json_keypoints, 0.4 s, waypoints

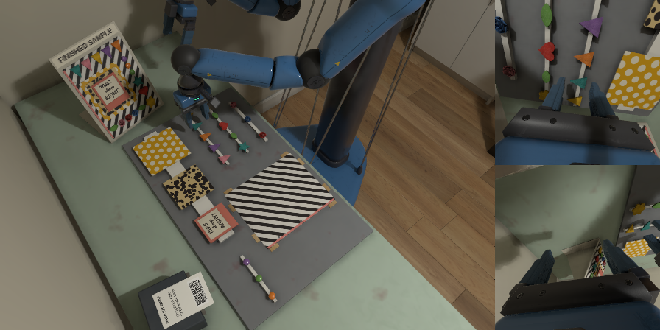R 397 -326 954, 37 0 -93, 0 100 0, 94. L 479 -95 852, 0 0 -100, 100 1 0, 47. Base. Camera 768 560 1692, -32 -43 -84, -81 59 0
{"right": {"points": [351.9, -325.9, 1064.9, 396.8, -382.9, 953.6, 396.6, -268.9, 953.5]}, "left": {"points": [478.7, -94.6, 972.4, 512.2, -94.5, 852.4, 445.5, -95.0, 852.3]}, "base": [0.0, 0.0, 0.000]}

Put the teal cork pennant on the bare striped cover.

{"right": {"points": [352.0, -326.1, 1064.6, 396.9, -383.1, 953.3, 396.7, -269.1, 953.2]}, "left": {"points": [479.2, -93.8, 947.2, 512.6, -93.7, 827.2, 445.9, -94.2, 827.2]}, "base": [0.1, 0.1, 0.000]}
